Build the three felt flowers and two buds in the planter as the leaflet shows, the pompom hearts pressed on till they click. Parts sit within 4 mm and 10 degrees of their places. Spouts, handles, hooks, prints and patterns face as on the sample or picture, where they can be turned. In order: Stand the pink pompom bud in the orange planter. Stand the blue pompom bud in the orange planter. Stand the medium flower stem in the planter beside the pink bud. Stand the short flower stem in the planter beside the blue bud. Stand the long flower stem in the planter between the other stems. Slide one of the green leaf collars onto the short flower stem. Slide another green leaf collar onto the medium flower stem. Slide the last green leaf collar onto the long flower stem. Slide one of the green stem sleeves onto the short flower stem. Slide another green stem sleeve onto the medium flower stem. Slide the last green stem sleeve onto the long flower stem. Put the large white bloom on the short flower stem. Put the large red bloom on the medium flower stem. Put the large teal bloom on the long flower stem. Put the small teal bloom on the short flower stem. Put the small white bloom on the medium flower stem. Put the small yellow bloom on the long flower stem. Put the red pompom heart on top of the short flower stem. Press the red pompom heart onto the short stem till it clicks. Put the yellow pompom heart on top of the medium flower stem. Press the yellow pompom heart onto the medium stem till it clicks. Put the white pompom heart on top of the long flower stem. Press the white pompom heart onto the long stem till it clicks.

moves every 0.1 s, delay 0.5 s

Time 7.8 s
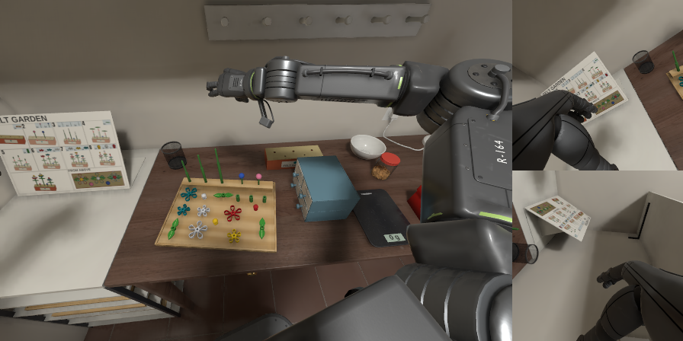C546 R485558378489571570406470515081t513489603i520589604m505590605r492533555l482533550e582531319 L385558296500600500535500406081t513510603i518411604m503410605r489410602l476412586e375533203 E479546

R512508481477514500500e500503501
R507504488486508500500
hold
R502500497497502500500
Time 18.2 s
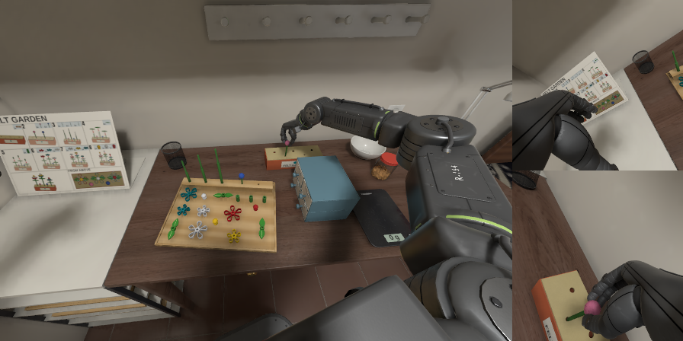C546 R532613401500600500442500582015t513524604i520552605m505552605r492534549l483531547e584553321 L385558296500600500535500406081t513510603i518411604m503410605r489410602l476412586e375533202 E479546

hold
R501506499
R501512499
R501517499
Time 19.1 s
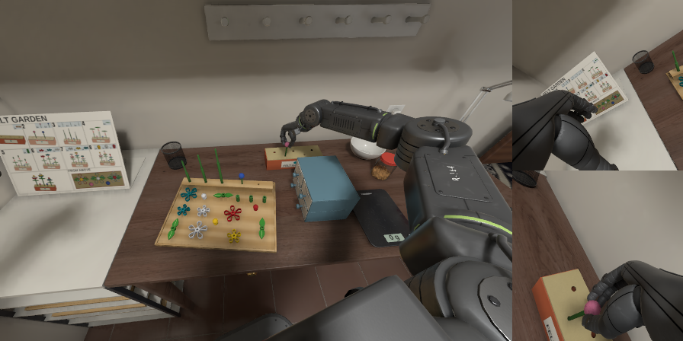C546 R532616402500600500442500582015t513524604i520552605m505552605r492534549l483531547e583555321 L385558296500600500535500406081t513510603i518411604m503410605r489410602l476412586e375533202 E479546

hold
hold
Rt501511497i499494498m500495498l500499500
Rt500504499i500498499m500498499l500500501
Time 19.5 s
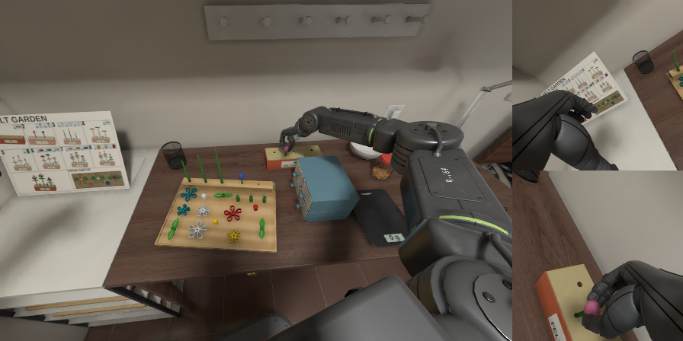C546 R532620402500600500442500582015t513524604i520552605m505552605r492534549l483531547e583557321 L385558296500600500535500406081t513510603i518411604m503410605r489410602l476412586e375533202 E479546

Rt500499500i500501500m500501500l500501500
Rt500499500i500501500m500501500l500501500
Rt500498500i500502500m500502500
Rt500498500i500502500m500503500
Rt500495500i500507500m500506500r500500501
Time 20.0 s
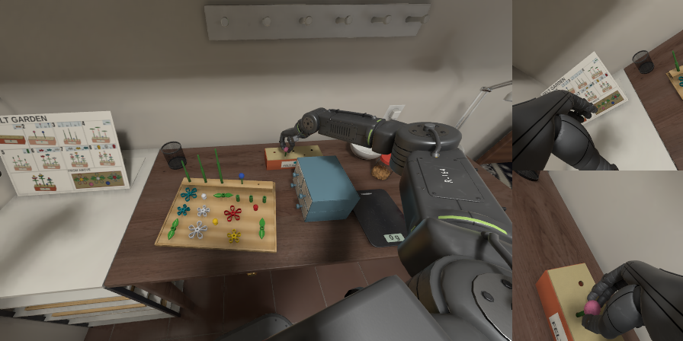C546 R532621402500600500442500582016t512524604i520552605m505553605r492534549l483531547e583557321 L385558296500600500535500406081t513510603i518411604m503410605r489410602l476412586e375533202 E479546

Rt500494500i500508500m500507500r500500502l500500501
Rt500496500r500501504l500501502
Rl500501502
Rr500500503l500501502
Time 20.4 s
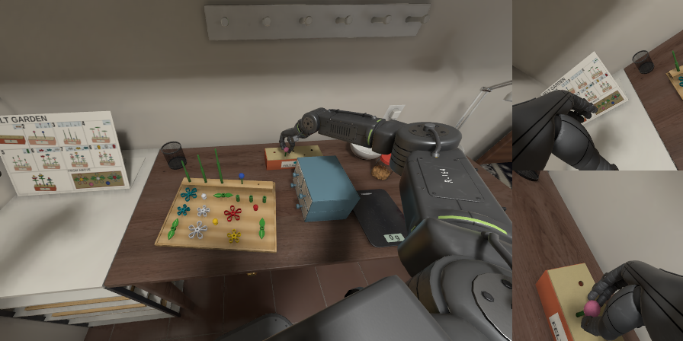C546 R532621402500600500442500582021t512521605i520554605m505555605r492534549l482532546e583557321 L385558296500600500535500406081t513510603i518411604m503410605r489410602l476412586e375533202 E479546

Rr500499502
Rr500500502l500500501
hold
Rr500500501
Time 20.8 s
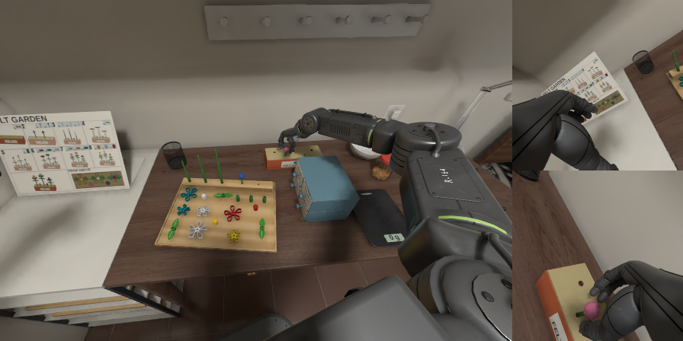C546 R532621402500600500442500582033t512516605i520562606m505562605r492534553l482533549e583557321 L385558296500600500535500406081t513510603i518411604m503410605r489410602l476412586e375533202 E479546

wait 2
R501490499e501493499
R500481498e501489501
R495472494
R487470488500499500500
R472474478500498501500
R459483469500496500500
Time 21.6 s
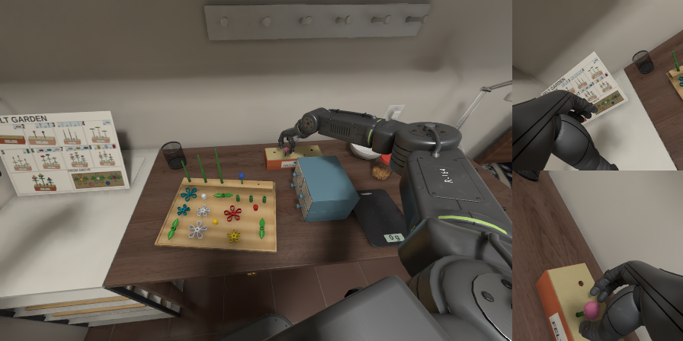C546 R532620402500600500442500582033t512516605i520562606m505562605r492534555l482533550e583557321 L385558296500600500535500406081t513510603i518411604m503410605r489410602l476412586e375533202 E479546

R449492461500496500500
R445498458500496500500e490492505
R443502456500496501500e486494507
R443504456500496501500e480496510
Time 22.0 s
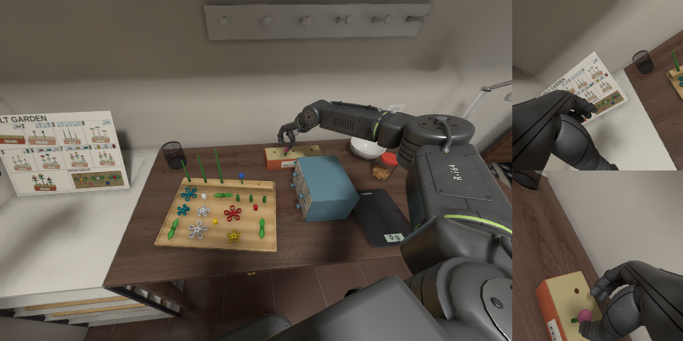C546 R527611398500600500442500581033t512516605i520562606m505562605r492534555l482533550e584552321 L385558296500600500535500406081t513510603i518411604m503410605r489410602l476412586e375533202 E479546

R444507457500496501500
R446507459500496500500
R453510464500496500500
R461512469
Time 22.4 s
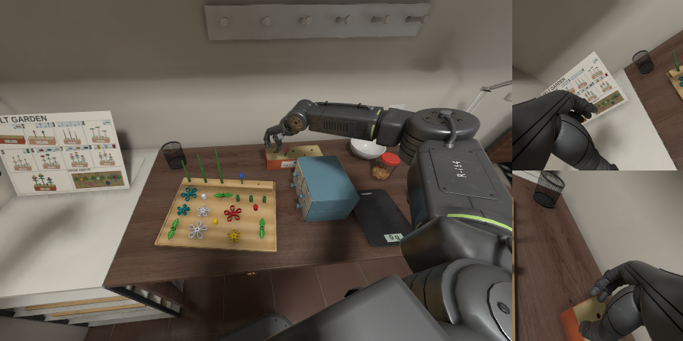C546 R511610386500600501438500579033t512516605i520562606m505562605r492534555l482533550e583549322 L385558296500600500535500406081t513510603i518411604m503410605r489410602l476412586e375533203 E479546

R474514479
R485513487499499501500
R494510493
R498505497
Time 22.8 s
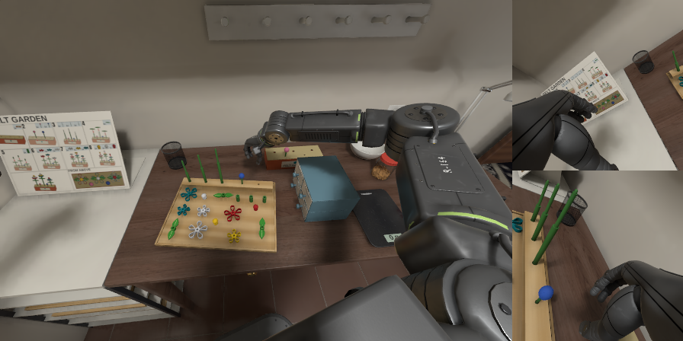C546 R494613373500600501435500576033t512516605i520562606m505562605r492534555l482533550e575550325 L385558296500600500535500407081t513510603i518411604m503410605r489410602l476412586e375533203 E479546

hold
hold
hold
R501506500e497500501
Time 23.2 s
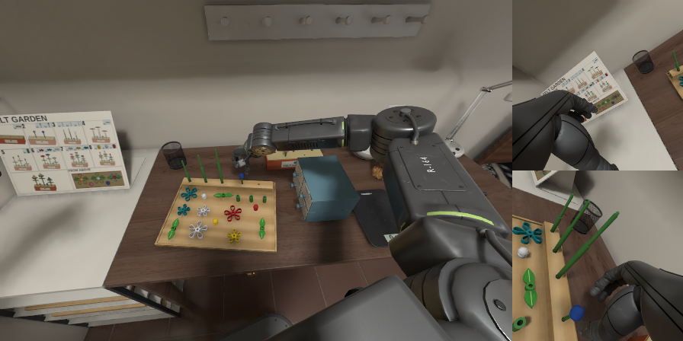C546 R487617368500600500434500575033t512516605i520562606m505562605r492534555l482533550e571552327 L385558296500600500535500406081t513510603i518411604m503410605r489410602l476412586e376533203 E479546

R501513500
R501517500
R501517499
R501514499
R502510499501500500500
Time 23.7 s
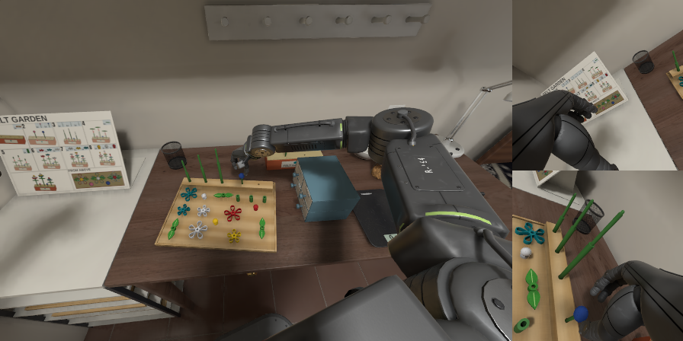C546 R486618368500600500434500575033t512516605i520562606m505562605r492534555l482533550e571553327 L385558296500600500535500406081t513510603i518411604m503410605r489410602l476412586e376533202 E479546

R501506499
R501503499
hold
hold
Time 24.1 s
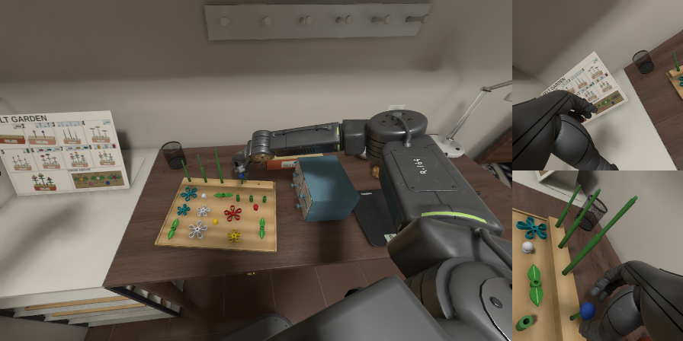C546 R486624368500600500434500575033t512516605i520562606m505562605r492534555l482533550e570555327 L385558296500600500535500406081t513510603i518411604m503410605r489410602l476412586e376533202 E479546

hold
Rt500505500i500494500m500495500
hold
Rt500505500i500494500m500495500
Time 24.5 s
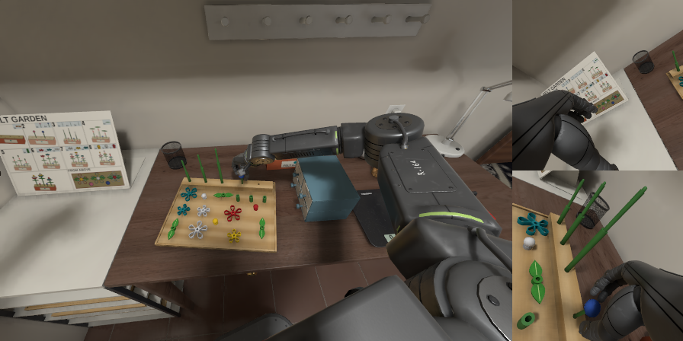C546 R486625368500600500434500575033t512516605i520562606m505562605r492534555l482533550e570556327 L385558296500600500535500406081t513510603i518411604m503410605r489410602l476412586e376533203 E479546

Rt500505500i500494500m500495500
Rt500505500i500494500m500495500
Rt500504500i500494500m500495500
Rt500501500i500498500m500499500
Rt501508498i499496499m500497499r500500499
Rt502515495i498494497m500495497r500500497l500501498
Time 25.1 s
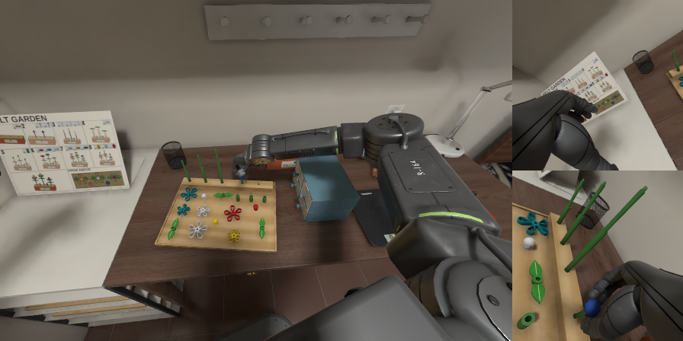C546 R487625368500600500434500575023t512521605i520556606m505557605r492534555l482533550e570556327 L385558296500600500535500406081t513510603i518411604m503410605r489410602l476412586e376533202 E479546

Rt502520493i498491496m500492496l501500498
Rt502518494l501500498
Ri498490497m499491497r500500498l501500498
Rr500500498
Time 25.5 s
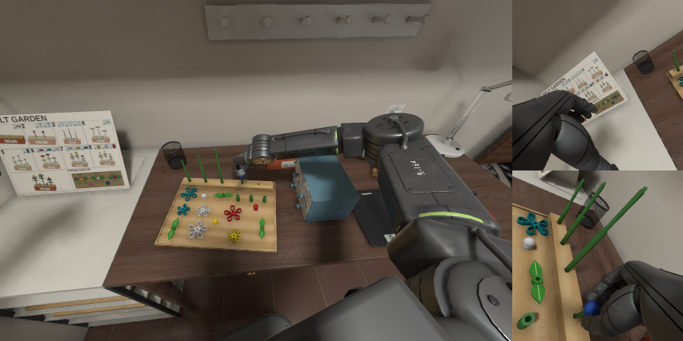C546 R487625368500600500434500575018t512523605i521552606m505554606r492534555l482533550e570556327 L385558296500600500535500406081t513510603i518411604m503410605r489410602l476412586e376533203 E479546

Rr500500498l500500498
Rr500500498l500500498
hold
Rt501518494r499500498l501499500
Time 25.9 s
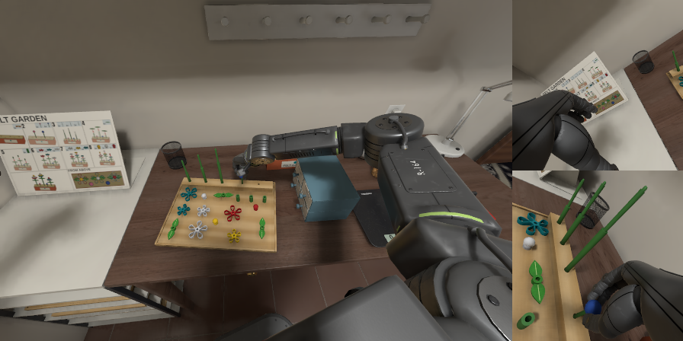C546 R487625368500600500434500575015t513525604i520552605m505553605r492534553l483533548e570556327 L385558296500600500535500406081t513510603i518411604m503410605r489410602l476412586e376533203 E479546

hold
hold
Rt502518494
hold
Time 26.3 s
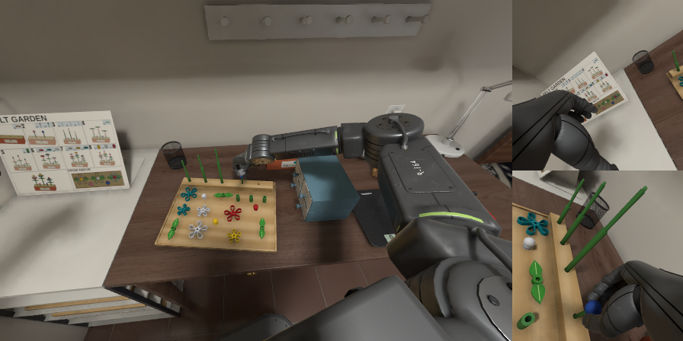C546 R487625368500600500434500575015t513525604i519552606m504553605r492534550l482533545e570556327 L385558296500600500535500406081t513510603i518411604m503410605r489410602l476412586e376533202 E479546

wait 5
R501493499
R501487499
R501481499
R502479500
R504477501
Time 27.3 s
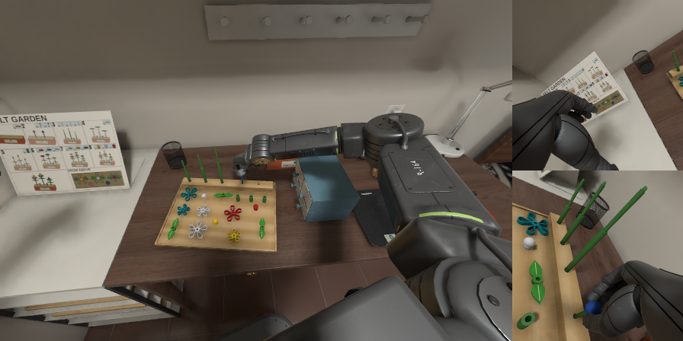C546 R487625368500600500434500575015t512525604i519552606m504553605r491533549l483532545e570556327 L385558296500600500535500406081t513510603i518411604m503410605r489410602l476412586e376533202 E479546

R508475504
R522475511500501500500e516486494
R537476519500502500500e523486491
R551481525500503500500e531489487
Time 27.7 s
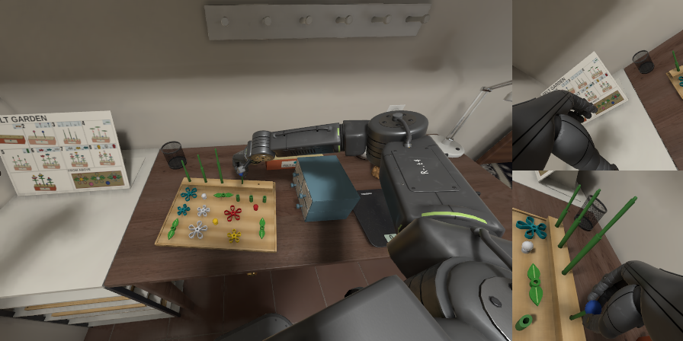C546 R487620368500600501434500575015t512525604i519552606m504553605r491533549l483532545e571554327 L385558296500600500535500406081t513510603i518411604m503410605r489410602l476412586e376533202 E479546

R558485530500503500500e531495486
R562489532500503500500e530496485
R563491532500503500500
R564492533500503499500
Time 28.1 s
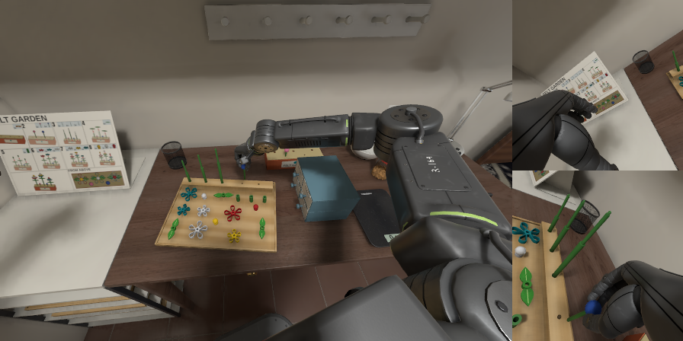C546 R492613371500600501434500575015t512525604i519552606m504553605r491533549l483532545e575550325 L385558296500600500535500406081t513510603i518411604m503410605r489410602l476412586e376533202 E479546

R564493533500503499500
R564494533500503499500
R563495532500503500500
R562496532501503500500
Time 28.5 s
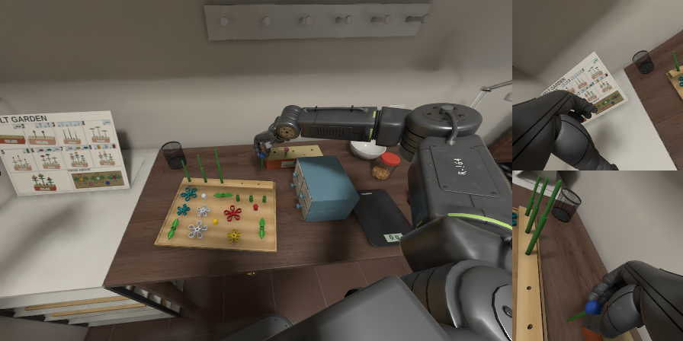C546 R511609381500600500437500578015t512525604i519552606m504553605r491533549l483532545e585548320 L385558296500600500535500406081t513510603i518411604m503410605r489410602l476412586e375533203 E479546

R559498530501503500500e503505497
R552501527e500504500
R543504522501502499500
R530508515
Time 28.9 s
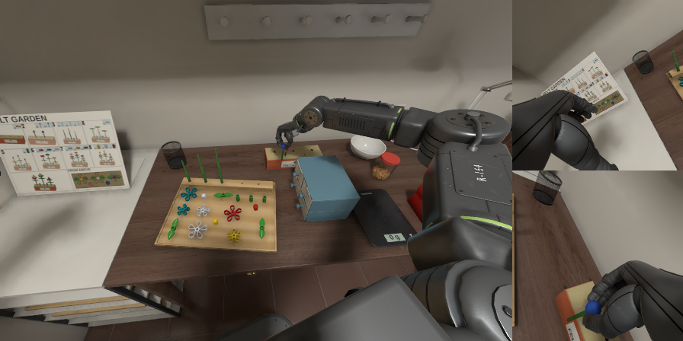C546 R531607392500600500439500580015t512525604i519552606m504553605r491533549l483532545e591549316 L385558296500600500535500406081t513510603i518411604m503410605r489410602l476412586e375533203 E479546

R519510509
hold
hold
R501501499
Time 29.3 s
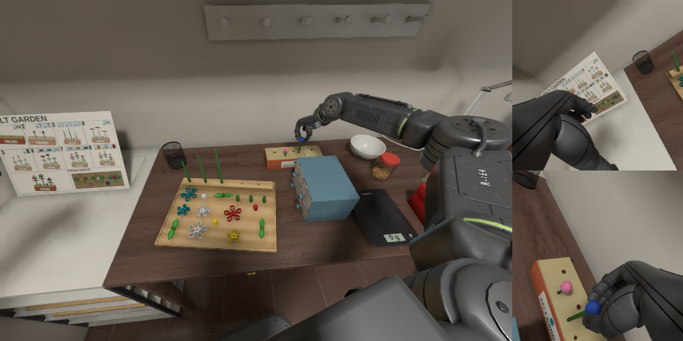C546 R548607401500600500441500581015t512525604i519552606m504553605r491533549l483532545e592551316 L385558296500600500535500407081t513510603i518411604m503410605r489410602l476412586e375533202 E479546

hold
hold
hold
hold
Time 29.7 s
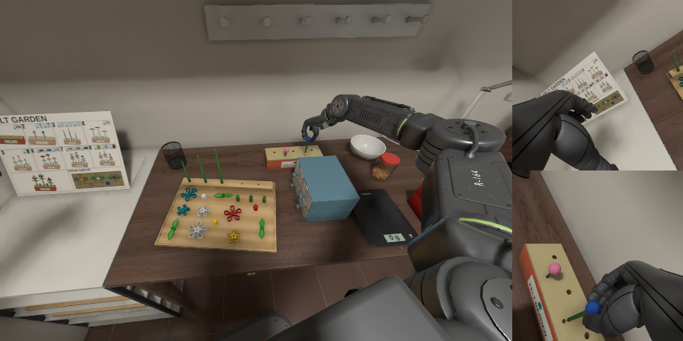C546 R553610404501600501442500581015t512525604i519552606m504553605r491533549l483532545e591553316 L385558296500600500535500406081t513510603i518411604m503410605r489410602l476412586e375533202 E479546

R499499499
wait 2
R499500497500500501500
R499502497
R499503497
R500504498
R500505499
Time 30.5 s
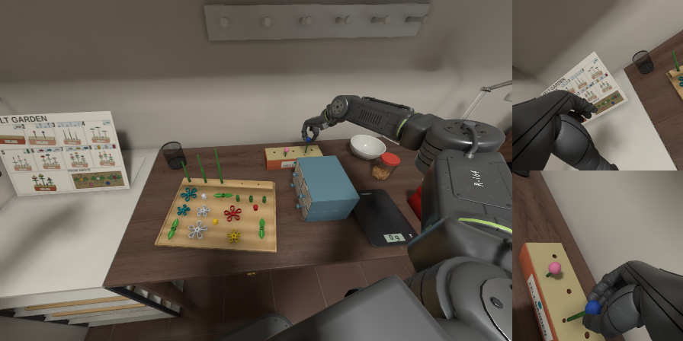C546 R553610404501600501442500582015t512525604i519552606m504553605r491533549l483532545e591553316 L385558296500600500535500406081t513510603i518411604m503410605r489410602l476412586e375533202 E479546

R500505500
R500504500
R500503500
R500503499
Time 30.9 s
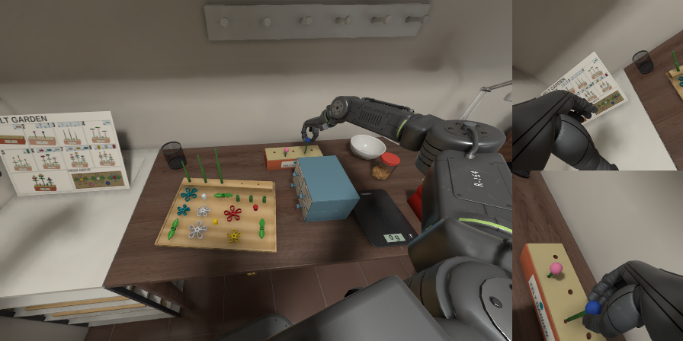C546 R553611403500600501442499582015t512525604i519552606m504553605r491533549l483532545e592553316 L385558296500600500535500406081t513510603i518411604m503410605r489410602l476412586e375533202 E479546

hold
hold
hold
hold
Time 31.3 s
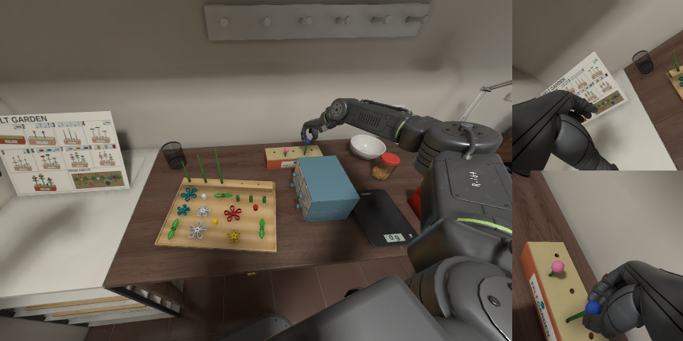C546 R553613403500600501442500582015t512525604i519552606m504553605r491533549l483532545e591554316 L385558296500600500535500406081t513510603i518411604m503410605r489410602l476412586e375533202 E479546

R501506499
R501513499
R500517499
R500518499
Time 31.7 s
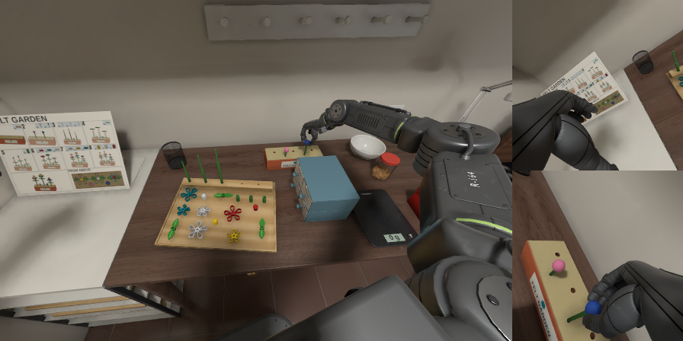C546 R553613403500600501442499582015t512525604i519552606m504553605r491533549l483532545e591554316 L385558296500600500535500406081t513510603i518411604m503410605r489410602l476412586e375533202 E479546

R500514499
R500511499
R500506499
hold
hold
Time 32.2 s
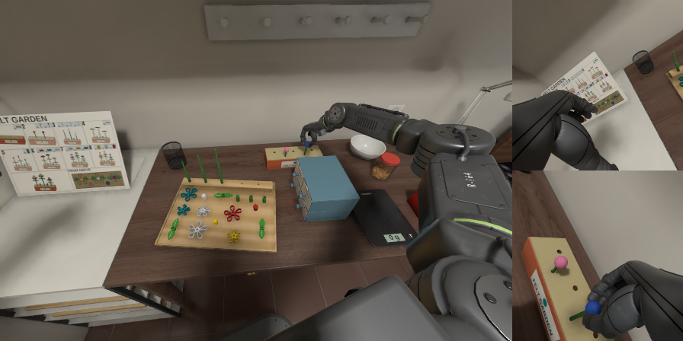C546 R553617403500600501442500581015t512525604i519552606m504553605r491533549l483532545e590556317 L385558296500600500535500406081t513510603i518411604m503410605r489410602l476412586e375533203 E479546

hold
Rt501514496i499493498m500494498l500500501
Rt500505499i500497499m500498499l500500501
Rt500499500i500501500m500501500l501500500
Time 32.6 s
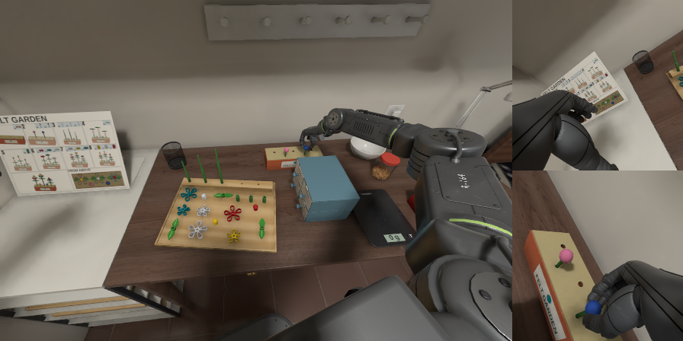C546 R553621403500600501442499582015t512525604i519552606m504553605r491533549l483532545e590558317 L385558296500600500535500406081t513510603i518411604m503410605r489410602l476412586e375533202 E479546

Rt500499500i500501500m500501500l501500500
Rt500498500i500502500m500502500
Rt500498500i500502500m500502500
Rt500495500i500507500m500506500r500500501l500500501
Rt501494500i500508500m500507500r500500503l500500503
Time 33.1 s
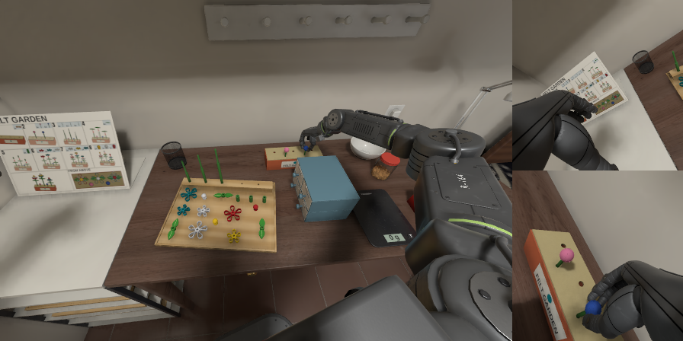C546 R553621404500600501442499582016t512524605i520552606m504553606r491533549l482532546e590558317 L385558296500600500535500406081t513510603i518411604m503410605r489410602l476412586e375533202 E479546

Rm501505500
hold
Rr500500502l500501502
Rl500500501
Rr500500502l500500501
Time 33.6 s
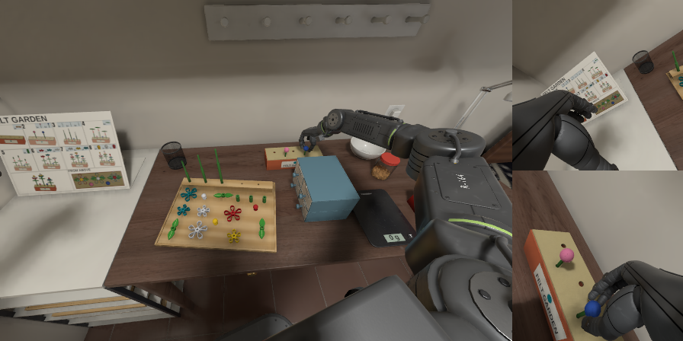C546 R553621404500600501442499582028t512519605i520559606m504560606r492533550l482532546e590558317 L385558296500600500535500406081t513510603i518411604m503410605r489410602l476412586e375533202 E479546

R500498499r500500502l500500501
R500496499
R500490499
R500486498
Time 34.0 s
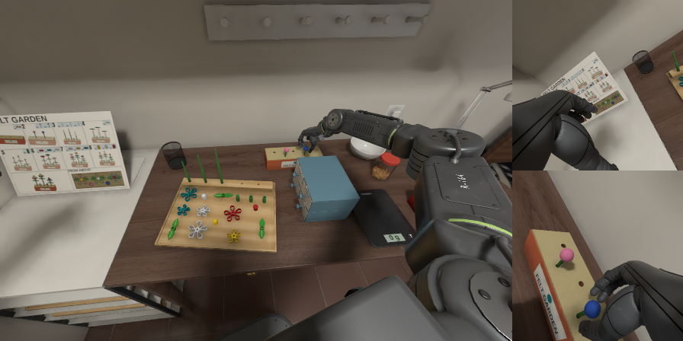C546 R553621404500600501442499582033t513516605i520562606m505562606r492533554l482532549e590558317 L385558296500600500535500406081t513510603i518411604m503410605r489410602l476412586e375533202 E479546

R500484498
R501485499
R501490499
hold
hold
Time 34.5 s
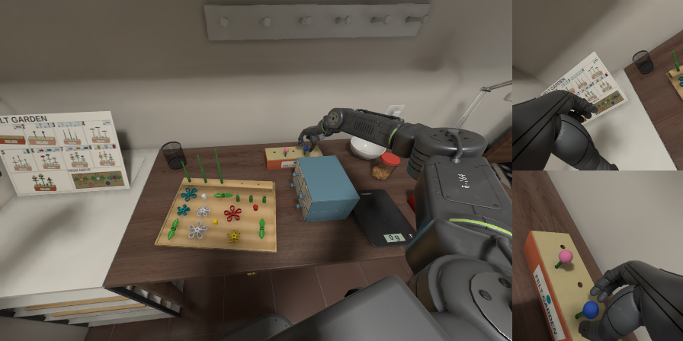C546 R553619403500600501442499582033t513516605i520562606m505562606r492533555l482532550e590557317 L385558296500600500535500406081t513510603i518411604m503410605r489410602l476412586e375533202 E479546

hold
R494489497499501500500t500503500i500496500m500496500
R485480494500502500500t500505499i500496499m500497499e500487501 Le500500501
R469473489500504500500t501516496i499491498m500492497r500501499l501501498
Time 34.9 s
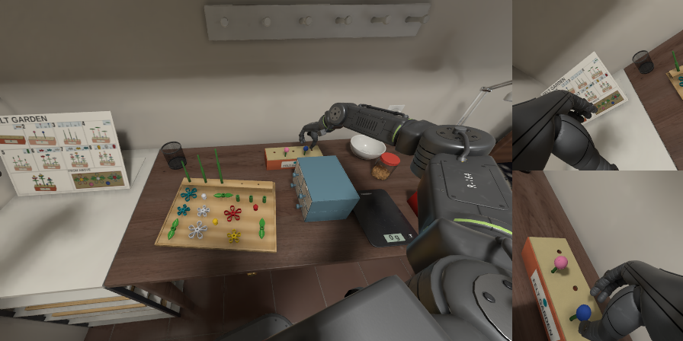C546 R553616403500600501442499582033t513516605i520562606m505562606r492533555l482532550e591556316 L385558296500600500535500406081t513510603i518411604m503410605r489410602l476412586e375533203 E479546

R454471484500506500500t500502500i500498500m500498500r500500501l501500500
R442472479500507500500t501509498i500494499m500495499r500500499l500500499
R436474477500507500500t499494502i501503501m500503501r500500501l500500501
R433476477500507500500e480481511
R432478477500507501500i500504501
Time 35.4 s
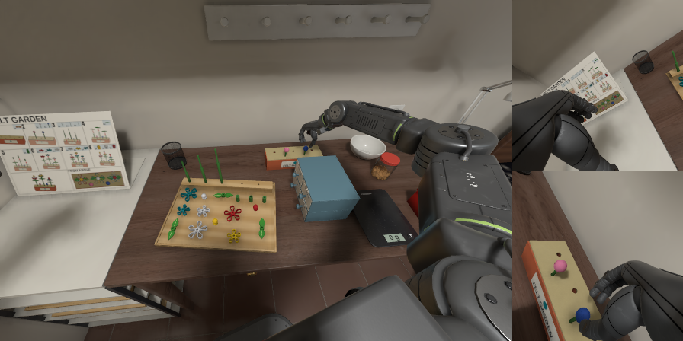C546 R550612403500600500443500582026t513520604i520559605m505559605r492533555l482532550e591553316 L385558296500600500535500406081t513510603i518411604m503410605r489410602l476412586e375533202 E479546

R432479477500507501500
R432479476500507501500
R432479476500507500500e460484516
R432480476500507500500e457485515
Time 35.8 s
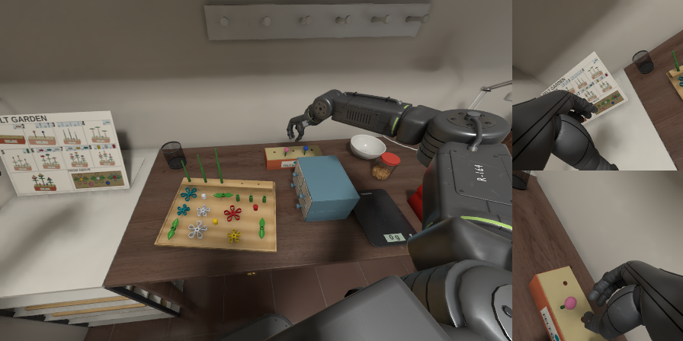C546 R529602396501600500450500587021t513523604i520557605m505557605r492534555l482533550e588547318 L385558296500600500535500406081t513510603i518411604m503410605r489410602l476412586e375533203 E479546

R432480476500507500500e452484514
R432481476500507501500e448484512
R432481476500507501500
R432482476500507500500
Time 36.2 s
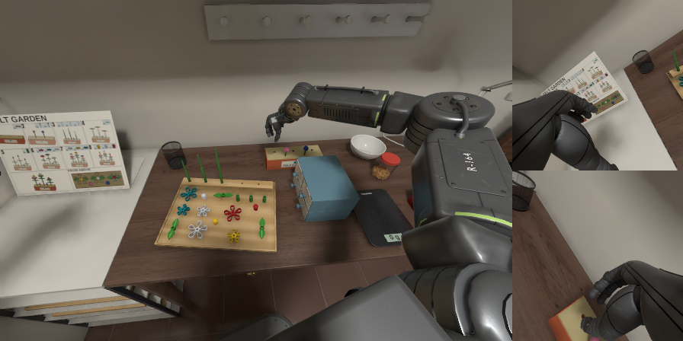C546 R510597390500600500456500590025t512521605i520558606m505558605r492534555l482533550e578541323 L385558296500600500535500407081t513510603i518411604m503410605r489410602l476412586e375533203 E479546

R432483476500507500500
R433486477500508500500
R435494477500508501500e435497497
R441505479500508501500e438502494
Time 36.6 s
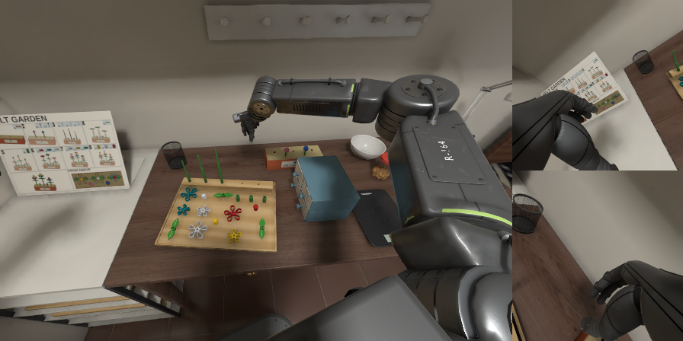C546 R485590381500600500464500593025t512521605i520558606m505558605r492534555l482533550e562536327 L385558296500600500535500407081t513510603i518411604m503410605r489410602l476412586e375533203 E479546

R454518483501506501500
R469528488501505500500
R484529493
R493523497500502501500
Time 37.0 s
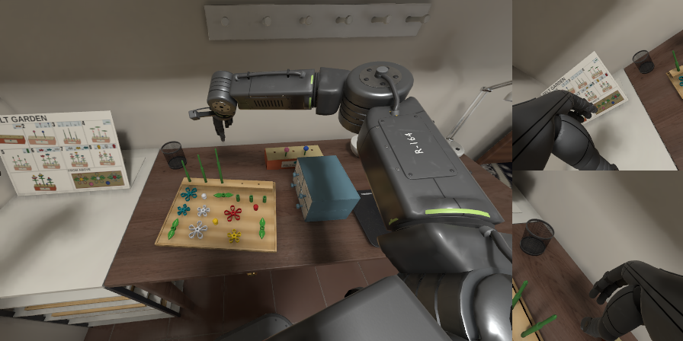C546 R463585374501600500473500596025t512521605i520558606m505558605r492534555l482533550e542534328 L385558296500600500535500407081t513510603i518411604m503410605r489410602l476412586e376533203 E479546

R499514499500501501500
hold
hold
hold
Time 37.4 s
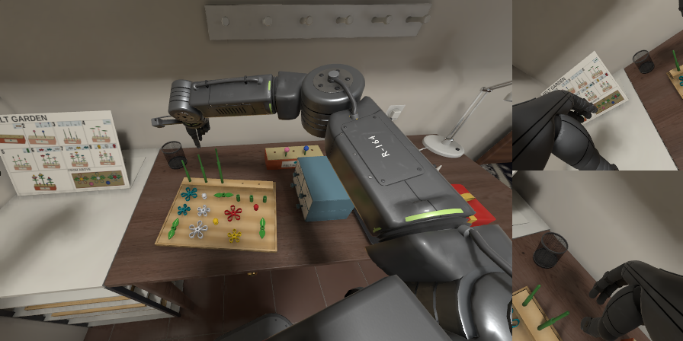C546 R451591370501600500478500598025t512521605i520558606m505558605r492534555l482533550e529537327 L386558296500600500535500407081t513510603i518411604m503410605r489410602l476412586e376533203 E479546

hold
hold
hold
R503499500
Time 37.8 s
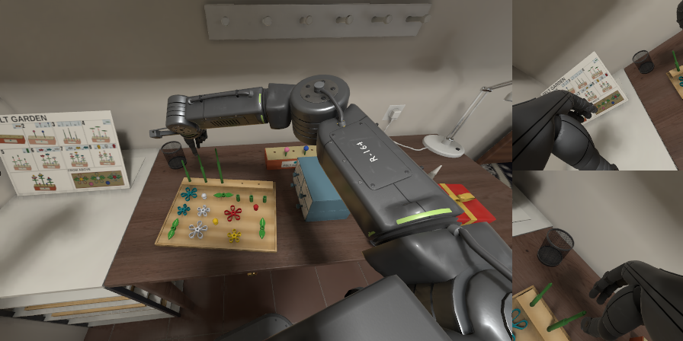C546 R450596370500600500480500598025t512521605i520558606m505558605r492534555l482533550e528539327 L386558296500600500535500406081t513510603i518411604m503410605r489410602l476412586e376533202 E479546

hold
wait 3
R502508499
R502518499
R502528499
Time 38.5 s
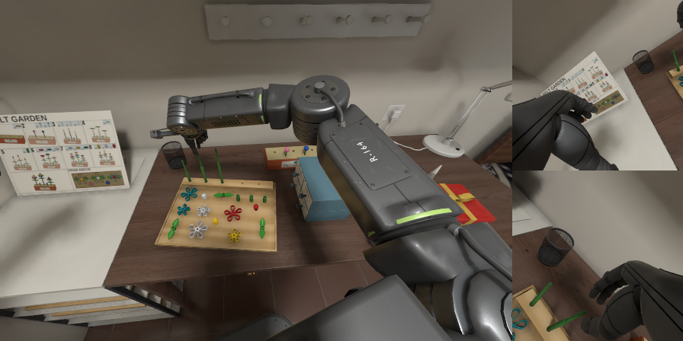C546 R450596370500600500480500598025t512521605i520558606m505558605r492534555l482533550e528539327 L386558296500600500535500406081t513510603i518411604m503410605r489410602l476412586e376533203 E479546

R501533499e495515500
R501535499
R501535499
R502531499
R502525499
